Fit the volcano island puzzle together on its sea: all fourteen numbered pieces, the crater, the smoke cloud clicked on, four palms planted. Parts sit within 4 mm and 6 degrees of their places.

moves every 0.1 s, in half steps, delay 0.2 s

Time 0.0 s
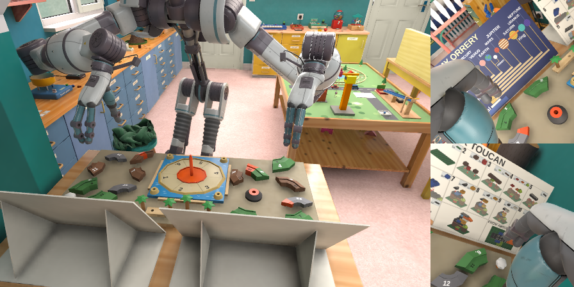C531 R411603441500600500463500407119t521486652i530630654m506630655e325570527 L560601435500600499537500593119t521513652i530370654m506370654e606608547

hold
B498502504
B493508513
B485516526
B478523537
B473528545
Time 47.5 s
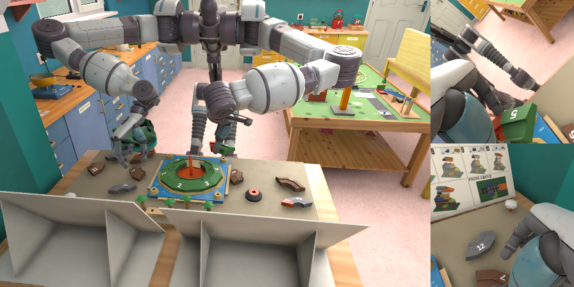C531 R426644454523591466416501445027t521525653i522591654m509554593e340555532 L500631465478597505479500402026t521474653i522410654m509446580e603567480

L426566518500474504500e469540491
L459578511500484504500e480544498
L482566504
L494544501
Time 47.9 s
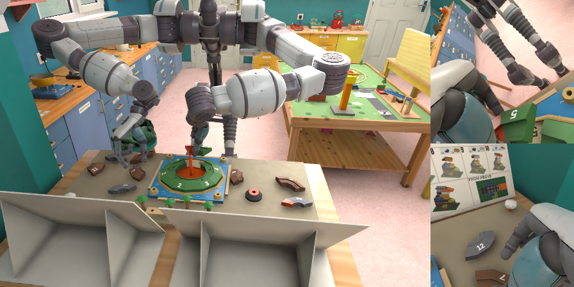C531 R426644454523591466416501446027t521525653i522591654m509554593e340554532 L481640469477597499502499400027t521474653i522410654m509445579e594571476

L500522500
hold
hold
hold
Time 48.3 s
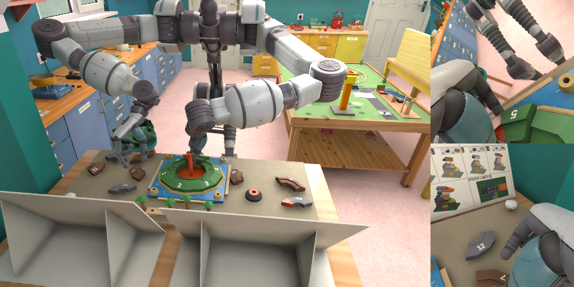C531 R426644454523591466416501445027t521525653i522591654m509554593e340554532 L479648470476597498504499400027t521474653i522410654m509445579e592577477

R500510500 L498504496
R500520498 L495508494502500500500
R500536498502500500500 L495510492
R500546498 L497508492
R500538500 L500506496
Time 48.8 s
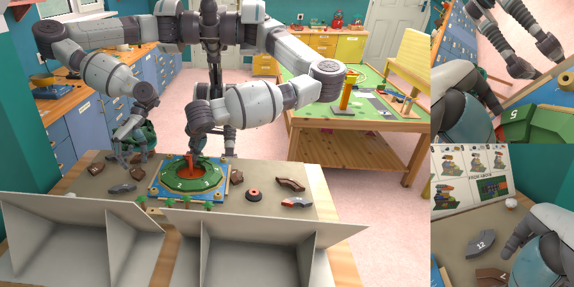C531 R426646454523591466416501445027t521525653i522591654m509554593e341556532 L479649469475597499504500400027t521474653i522410654m509445579e592578477

R500526500t500502500 L500504500t501491499i501509499
R500512500t500505500i500497500 Lt500497500i500503500
R500506502 Lt500501500i500499500
Rt500504500i500497500
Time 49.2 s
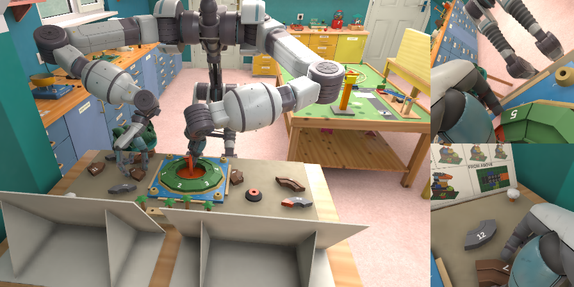C531 R426653454523592467416501445027t521525653i522591654m509554593e342560531 L478650468476597499504500400027t521474653i522409655m509445579e591579477

Rt500504500i500497500 Lt500501500
Rt500501500i500499500 Li500499500
Rt500505499i500495499m500500497 Lt500503500i500497500
Rt500510498i501490498m500499496 L500498500t500504500i500496500
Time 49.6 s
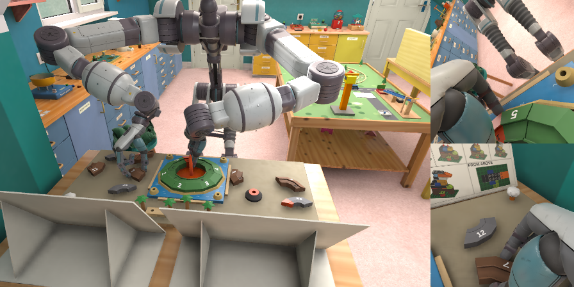C531 R426654454523592467416501445021t522530653i522588654m509554593e342561531 L478650468476597499504500400030t521476653i522408655m509445579e591579477

Rt501511498i502489498m500499496 Lm500500502
Rt501512498i502488498m500500496 Lm500501507
R500494500m500500496 L500494500m500500507
R502486498i501488498m500500496 L502486500m500500508
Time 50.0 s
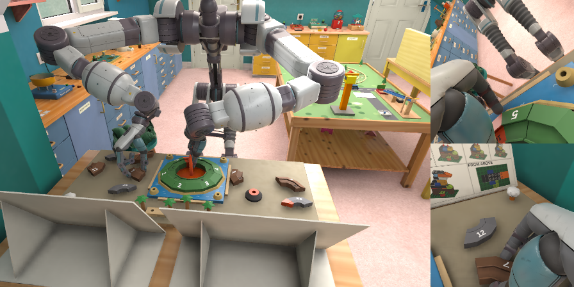C531 R426654454523592467416501445019t521531653i522587654m509553589e342561531 L478650468476597499504500400035t521480653i522404655m509445579e591579477

R519472492500496500500t501512497m500500496 L506472499500496500500m500500507e512480501
R544460483500490500500 L514458496500490500500t500498500i500501500m500500506e525474505
R572456474500484500500m500500496 L549458485502462500500t500495500i500504500e574476530
R591460466500480502500 L588470474504430500500t500497500i500503500e630480564
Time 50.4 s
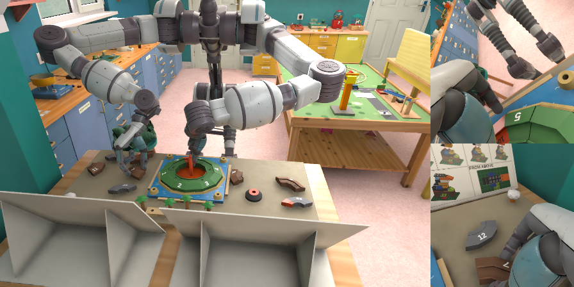C531 R428651453523591467417501445019t521531653i522587655m509554584e342559530 L479647468476597499505500400035t521481653i522404655m509446589e592577477

R604466462502478502500 L613482465502412502500t500499500i500501500e655484591
R610468460502478500500m500502498 L621492464502404504500i500501500e655482610
R601480463500478498500 L621498464502402504500t500495499i500506499m500500499e644480619
R585496468500480498500 L617502465502402504500t500498500i500502500m500500501e626480623
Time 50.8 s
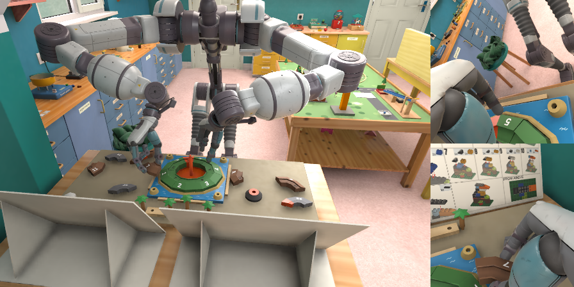C531 R446643447527592471425501434018t521532653i522587655m509554580e351555518 L494640463479597490547501412031t521477653i522407655m509445592e614572488

R556514478500488500500 L617506463500402504500t500497500i500503500m499500500e610472623
R531522489500494500500 L619508463500402504500t500501500i500499500m500500501
R510520497 L609508466500408504500t500501500i500499500
R502506500498498498500 L597504469498418502500
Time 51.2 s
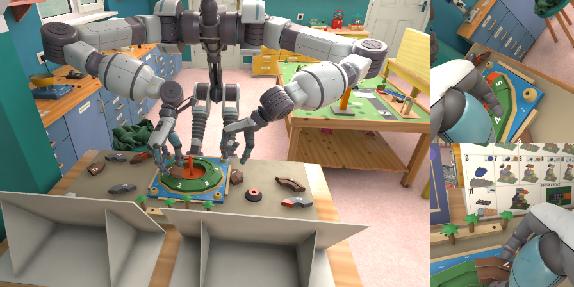C531 R464641440531592475435502424019t521532653i522587655m509556579e363554507 L520640454489597479594503465027t521475653i522409654m509446593e641567513

R498502500 L589504470498424500500
L585506470498426500500
L585508470496428502500
L583508471496432500500
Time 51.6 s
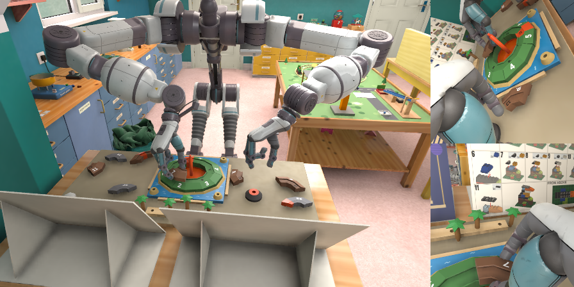C531 R466644440531592476436501423019t521532653i522587655m509556579e363556506 L542641447501597476596505527028t521475653i522409654m509446593e654563532

L574504474496440500500
L554504480498454500500
L537504486498468498500
L519502492498482498500
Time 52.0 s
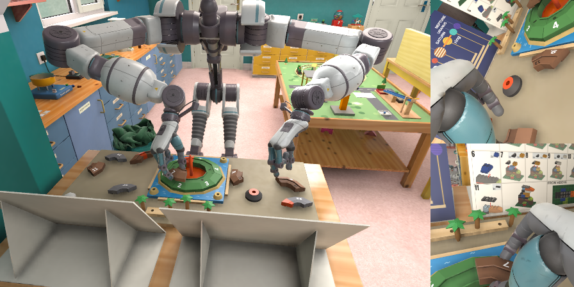C531 R466644439531592475436501423019t521532653i522587655m509556579e363556506 L559643442511597478572507569028t521475653i522409654m509445593e658564541

hold
hold
hold
R502502504500502498500 L500510502500502498500
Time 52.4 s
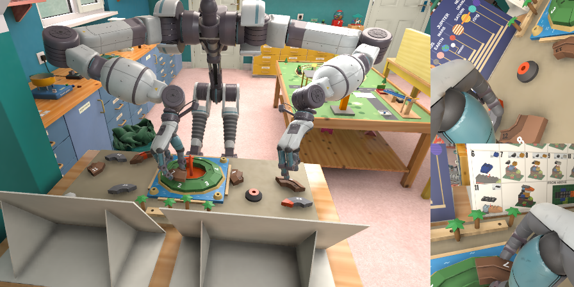C531 R466644439531592476436502423019t521532653i522587655m509556579e363556506 L564643440514597480561508579028t521475653i522409654m509445593e658564543

R503506508497502494500 L500520502
R503508508 L500536502
R503508506 L500544502
R502506502 L500540502
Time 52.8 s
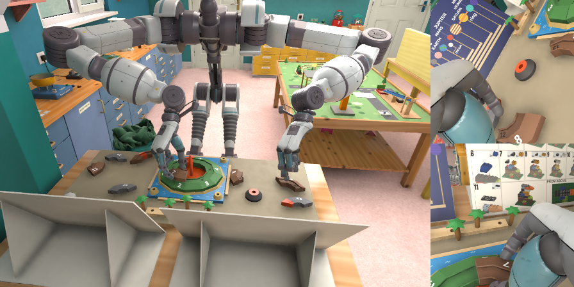C531 R466644440533591475435502424019t521532653i522587655m509556579e363557506 L564645440515597479562507578028t521475653i522409654m509445593e658565542

R502506500t501508498i501491498 L500526500t500499500i500501500
R500502500t500503500i500497500 L500514500t500495500i500504500
Rt499500500i500501500 L500506500
R500500500t500499500 Lt500496500i500504500
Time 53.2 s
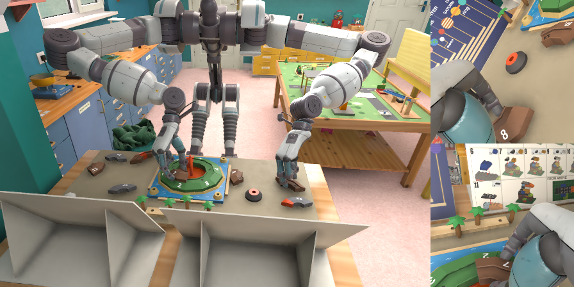C531 R467646441533591474435502424020t521531653i522587655m509556579e363559506 L564653440515597479562507578028t521475653i522409654m509445593e657567541

Ri500501500 Lt500496500i500504500
Rt500499500i500501500 Lt501499500i500501500
Rt500498500i499503500 Lt501494499i501505499m500500498
Rt500497500i499503500 Lt502489498i502510498m500501496
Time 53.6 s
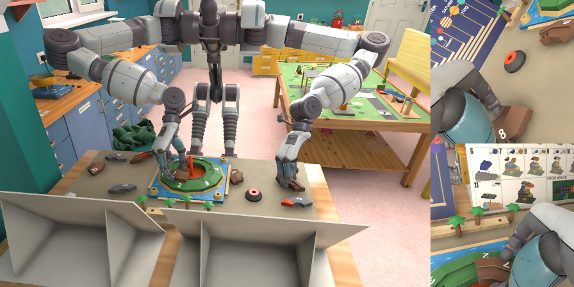C531 R467646441533591474435502424022t521529653i522589655m509556579e363559506 L564653440515597479562507578022t521472653i522413655m509445593e657567541

Rt501497500i500502500m500500501 Lt502488498i502511498
Rt500497500m500499507 Lt501487498i501512498m500500496
R500496500t500498500m500498509 L500498500t502488498i501510498m500500496
R500490500m500499509 L500492500t502487497i501511497m500500496
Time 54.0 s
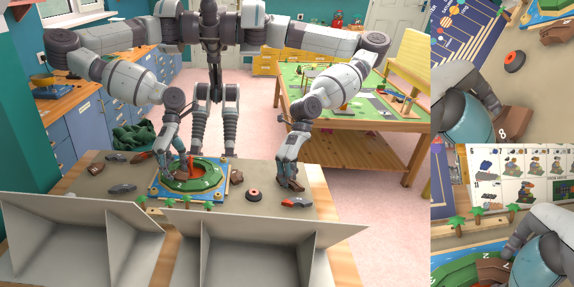C531 R467646441534591474435502424027t521527653i522592655m509556579e363559506 L564653440515597479562507578020t521470653i523414654m509446590e657567541

R496478502500498500500t500499500m500500507 L484480500500514500500t502490498i501510498m500500496
R491464509500492502500i500499500e480472516 L458468499500532500500t501494499i501506499m500500496
R469466528500472504500e451462548 L434466499500550500500i501505499m500500496
R441484551501448508500m500500501e412462592 L419472499500560500500t501493499i501507499m500500497
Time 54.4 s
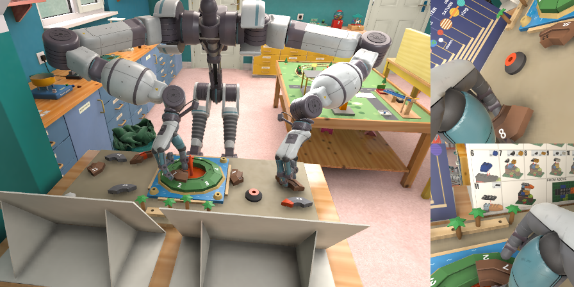C531 R467643441534591474436502423028t521525653i522592655m509554590e362558507 L563652440514597479565507576020t521470653i522414654m509446585e657567541

R421498567499432510500e391464627 L413478500500564500500t501491498i501509498m500499497
R416502574499424510500e395468642 L409480498502566500500t501489498i501510498
R420508573499424510500e409470641 L411484496502566500500t501487497i501512497m500499499
R425510569497426508500e432468626 L411484494502568500500
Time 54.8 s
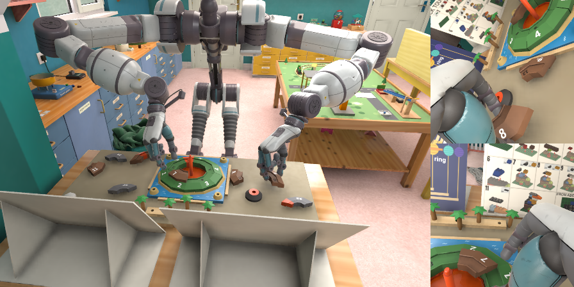C531 R454639453534593488471498404028t521525653i522591655m509554592e341548531 L544645440504596474592506538020t521470653i523414654m509445579e651565528

R431510566497432508500 L409484496502570502500i502512498
R438510557497442506500 L409486496502570502500
R449508548496452504500 L411490496502568500500
R458506539496460502500e492462539 L409490494502568500500
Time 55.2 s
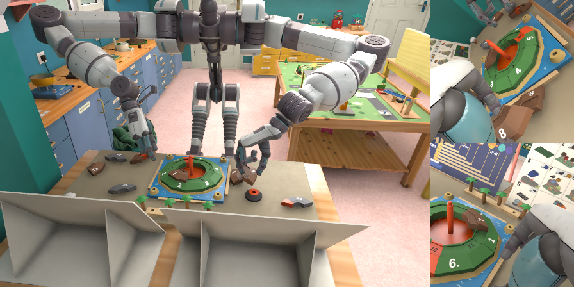C531 R440641467529596501517496401028t521525653i522591655m509554592e332543550 L527642439493597475600506495020t521470653i522414654m509445579e643566516

R463506530498466502500e492478533 L401492495502572500500
R469506526498472502500e490500533 L399496495502574500500
R474504521498476502500e489506529 L405502494500570500500
R478506523498478502500e491518527 L421516497500558498500
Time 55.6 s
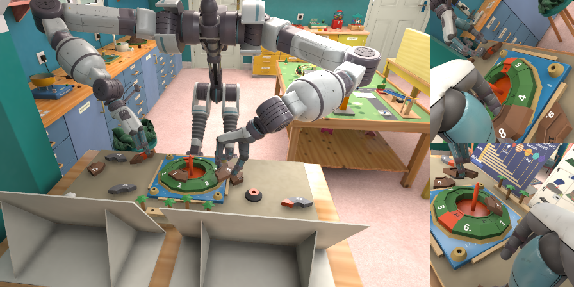C531 R430643476525597506546494411028t521525653i522591655m509554592e328537561 L507640439481597482584507446020t521469653i523414655m509445579e625573497

R485500514498484500500e491516525 L449518496500536498500
R491502511500490500500e494518517 L476522501500518498500
Re497512508 L494512501t501489498
Lt501492498i501509498
